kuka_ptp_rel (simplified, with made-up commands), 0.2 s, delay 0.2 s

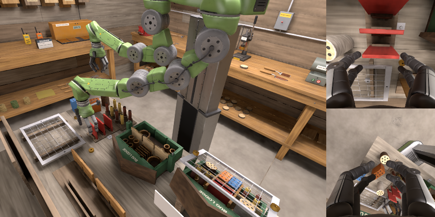R joints 56 -23 93 42 121 146 -76, 307 -531 1062, -1 0 -100, -78 63 1, 25, tips 18 -21 146, 18 21 147, -18 21 147, -18 -20 147. L joints -44 37 18 29 31 -102 1, 487 -190 893, 0 0 -100, -27 96 0, 90, tips 18 53 147, 18 -53 147, -18 -53 147, -18 53 147. Torso joints 827. Base. Camera 576 656 1581, -46 -68 -57, -85 52 7

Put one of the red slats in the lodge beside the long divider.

R: GRIP(25.3)
L: GRIP(63.9)
L: SET_thumb({thumb_x 0.0, thumb_y -2.5, thumb_z 0.1})
L: SET_index({index_x 0.0, index_y 5.7, index_z 0.0})
L: SET_middle({middle_x 0.0, middle_y 6.2, middle_z 0.0})
L: SET_ring({ring_x 0.0, ring_y -6.4, ring_z 0.0})
